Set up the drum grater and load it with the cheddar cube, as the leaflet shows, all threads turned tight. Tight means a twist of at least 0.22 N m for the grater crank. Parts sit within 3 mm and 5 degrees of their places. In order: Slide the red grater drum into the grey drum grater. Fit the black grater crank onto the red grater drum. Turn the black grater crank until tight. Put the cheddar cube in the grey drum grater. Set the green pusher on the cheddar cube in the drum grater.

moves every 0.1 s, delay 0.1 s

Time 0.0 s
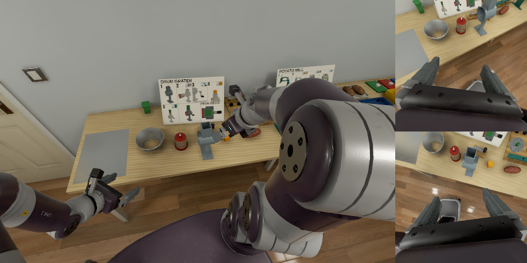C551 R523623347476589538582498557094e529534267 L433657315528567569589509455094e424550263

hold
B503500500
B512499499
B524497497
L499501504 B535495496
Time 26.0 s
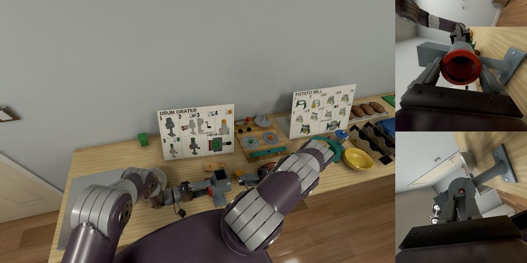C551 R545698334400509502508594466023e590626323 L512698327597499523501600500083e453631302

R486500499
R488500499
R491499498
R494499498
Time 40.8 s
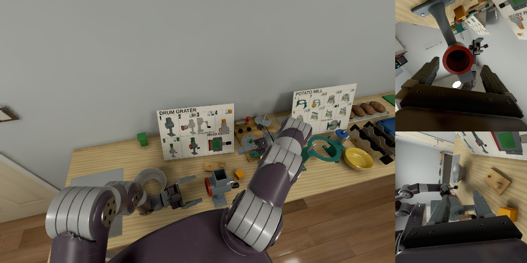C551 R546689368408537486527584548052e575616338 L497698326593503537469450581094e443629290

R461508518524489482500e481479510 L453495505468468489500e486477503
R460509514524490482500e479487502 L452495505469468485500e487480507
R459510511525489482500 L451495506471468482500
R458510510525489481500 L451496505473468480500
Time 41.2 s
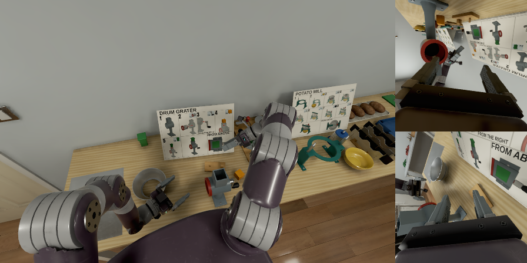C551 R530693377423563490533553578052e560604343 L477696328569514571429496570094e436620291

R458511509525489481500 L451495503475467477500
R460510509524490482500 L451495503476467474500
R467507508520491485500 L452496503479467472500
R475505506515493489500 L452497502482467472500
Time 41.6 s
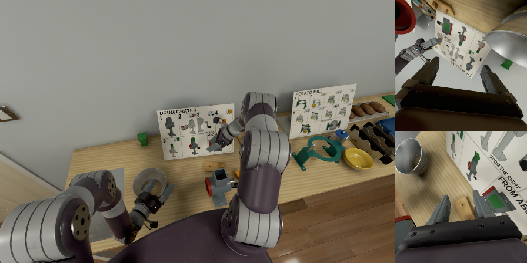C551 R512698382443582505528513595052e542592342 L456694330537526589413544524094e432613290

R486503503509496494500 L452498501484467471500
L452499501486466470500
L453500500489465469500
L454502499492465469500
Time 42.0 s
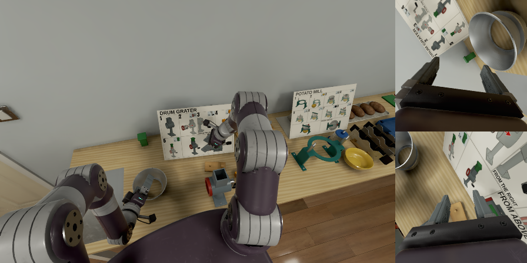C551 R507699384450586512523500597052e534590341 L436694331506538592442577473094e429606291

L454503499494464469500
L455504499495464469500
L455505498497464469500
L457506497499463470500
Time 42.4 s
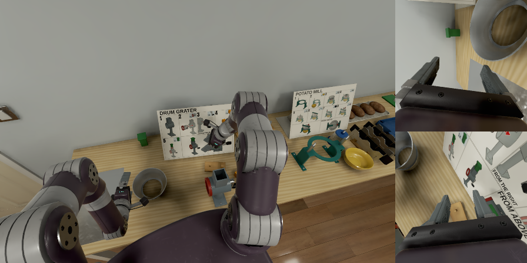C551 R507699384449585512524501597052e534590341 L417696331480549585502587450094e426600291

L458507497501462471500
L459507497503462471500
L459508497505461472500
L460508496506461473500
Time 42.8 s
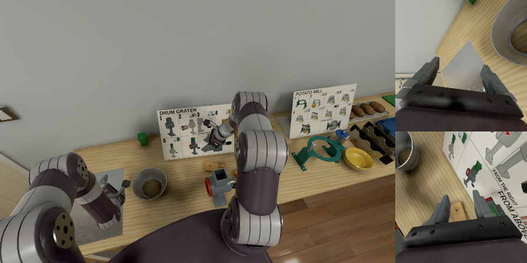C551 R507699384449585512524501597052e534590341 L399699330462560570561573471094e421596292

L462507496507461474500
Re500501501 L462507497508460475500e490495496
L463507496509460476500
L465506496510460477500
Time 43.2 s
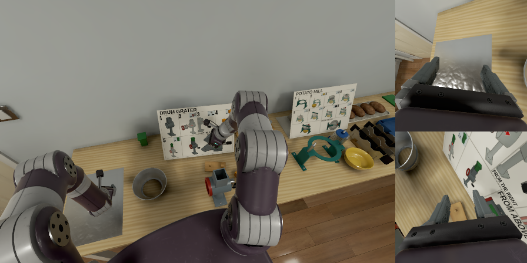C551 R508698384449585512524501597052e534589341 L383702329452570552587544522094e416593291

L465506497511459478500
L466507497511460480500
L472505497509466483500
L480503498508474488500
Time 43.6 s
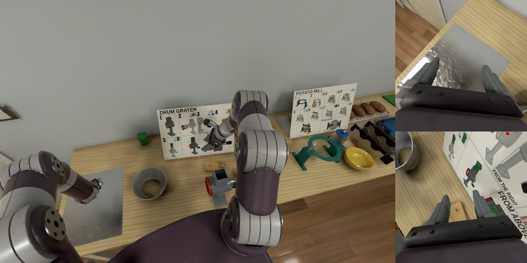C551 R508698384449585512524501597052e535589341 L369705328450579535567510574094e409593290

L489501498505485494500
L497500498501495498500
hold
hold
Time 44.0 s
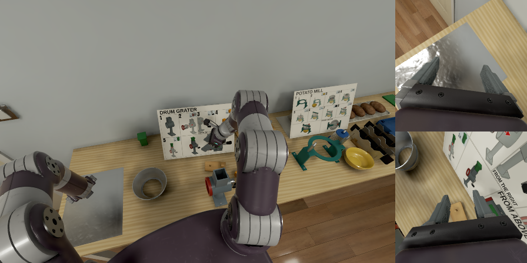C551 R508698384449585512524501597052e535589341 L365706328451582530553500585094e407593290

hold
hold
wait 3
B501501497
B502503489
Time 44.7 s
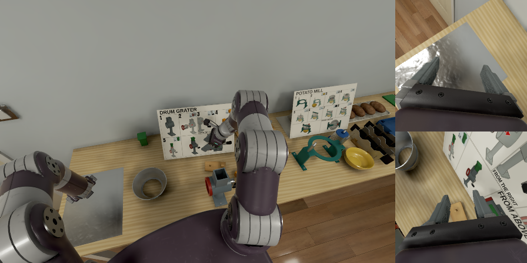C551 R508698384449585512524501597052e535589341 L365706328451582530553500585094e407593290

B505507476
B508511463
L499500499 B510514452
B512517443
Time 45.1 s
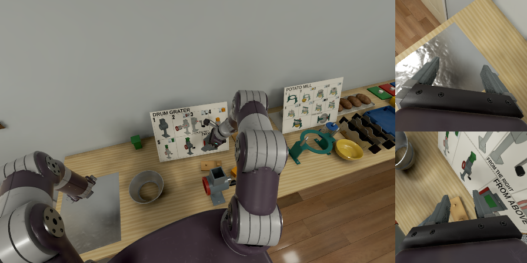C551 R507698384449585512524501597052e533589342 L364706328451582530553500585094e406593289

B514519435
B515521428
B516522425
B517522423
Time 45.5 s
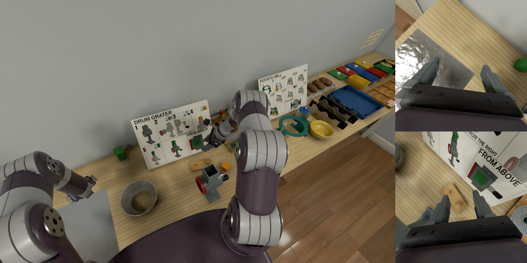C551 R508698384449585512524501597052e533589342 L365706328451582530553500585094e407593288

B517522423
B516521426
B515520432
B513517439
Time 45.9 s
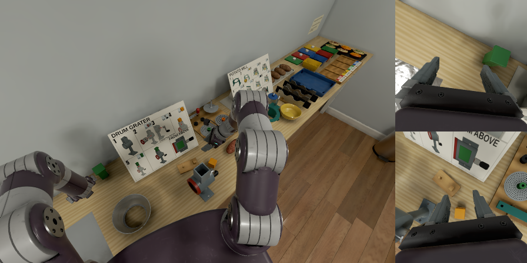C551 R508698384449585512524501597052e534589341 L365706328451582530553501585094e407593288

B511515448
B509512458
B506509470
B503505482
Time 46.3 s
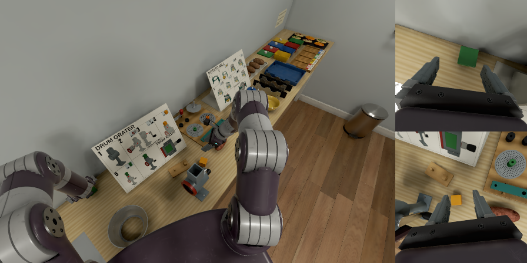C551 R508698384449585512524501597052e534589341 L365706328451582530553501585094e407593289

hold
hold
hold
hold
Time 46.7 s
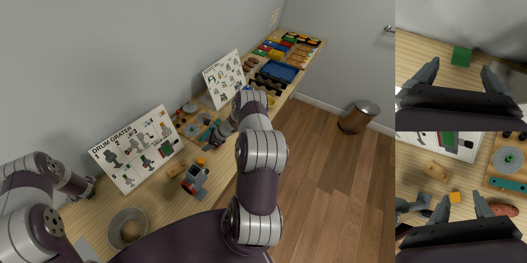C551 R508698384449585512524501597052e535589341 L365706328451582530553500585094e407593290

hold
R510509487 L498498500500500500474
R519520475 L496496500
R513529476
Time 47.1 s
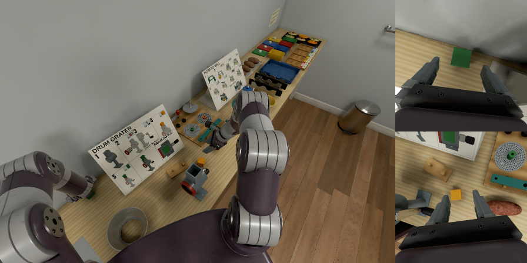C551 R511701380449585512524501597052e536590340 L364706328451582530553501585080e407593290

R502533485
R498523493
R498508498
hold
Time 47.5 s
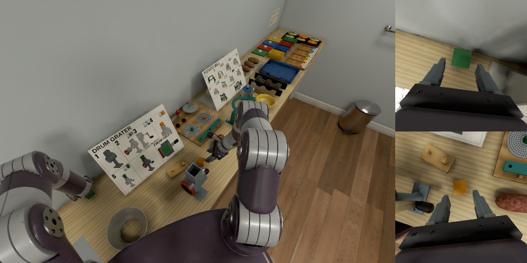C551 R512712375449585512524501597052e538599340 L364705328451582530553501585068e406593290

hold
hold
hold
L500499499
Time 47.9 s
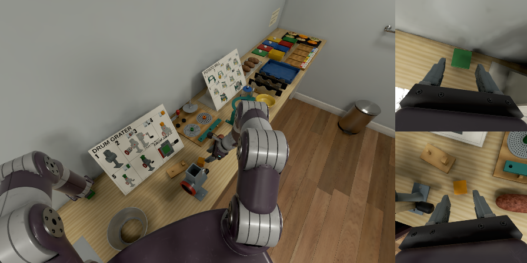C551 R512712375449585512524501597052e538599341 L364705328451582530553501585068e406593290

R501499500
hold
hold
hold
R495506498500501500500 L496508502500501500500
